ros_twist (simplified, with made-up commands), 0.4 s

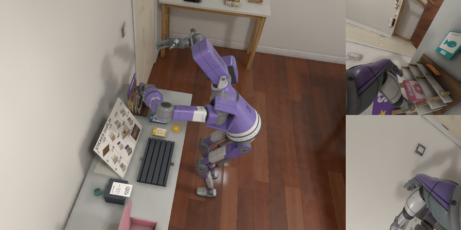R 458 -152 531, 58 81 6, 79 -54 -29, 96, tips 15 -12 123, 21 106 124, 4 106 125, -13 107 122. L 616 -71 153, 56 0 -83, -1 100 0, 53, tips 15 0 124, 15 -93 125, 6 -44 74, -10 -40 66. Base. Camera 206 1378 1675, 7 -65 -76, -99 -16 5

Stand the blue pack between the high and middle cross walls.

right_twist: {linear: {x: 0.000, y: 0.000, z: 0.000}, angular: {x: 0.00, y: 0.00, z: 0.00}}
right_gripper: {position: 0.096}
right_thumb: {thumb_x: 0.000, thumb_y: 0.000, thumb_z: 0.000}
right_index: {index_x: 0.000, index_y: 0.000, index_z: 0.000}
right_middle: {middle_x: 0.000, middle_y: 0.000, middle_z: 0.000}
right_ring: {ring_x: 0.000, ring_y: 0.000, ring_z: 0.000}
left_twist: {linear: {x: -0.016, y: 0.002, z: 0.034}, angular: {x: 0.00, y: 0.00, z: 0.00}}
left_gripper: {position: 0.053}
left_thumb: {thumb_x: 0.000, thumb_y: 0.000, thumb_z: 0.000}
left_index: {index_x: 0.000, index_y: 0.000, index_z: 0.000}
left_middle: {middle_x: 0.000, middle_y: 0.000, middle_z: 0.000}
left_ring: {ring_x: 0.000, ring_y: 0.000, ring_z: 0.000}
cmd_vel: {linear: {x: 0.000, y: 0.000}, angular: {z: 0.000}}
